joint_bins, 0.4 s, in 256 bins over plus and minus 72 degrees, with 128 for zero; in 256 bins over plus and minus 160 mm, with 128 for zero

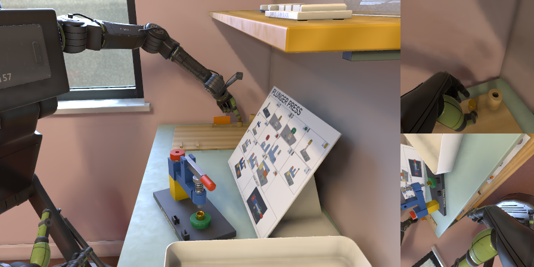R joints 21 32 -12 68 -80 97 -125, 417 -187 102, -41 90 17, 33 32 -89, 96, tips 15 -12 123, 21 106 124, 4 106 125, -13 107 122, -28 104 102. L joints 74 75 -114 65 46 -54 155, 404 741 64, 44 25 -86, 50 -87 0, 19, tips 15 -23 124, 15 -71 125, 6 -43 74, -10 -40 66, -22 -39 59. Torso joints 461. Base. Camera 888 -500 504, -45 82 -37, 88 47 -3

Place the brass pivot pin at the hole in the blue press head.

128 128 128 128 128 128 128 255 128 128 128 128 128 128 128 128 128 128 128 128 128 128 128 126 125 128 124 129 130 128 51 128 128 128 128 128 128 128 128 128 128 128 128 128 128 128 128 128 128 128
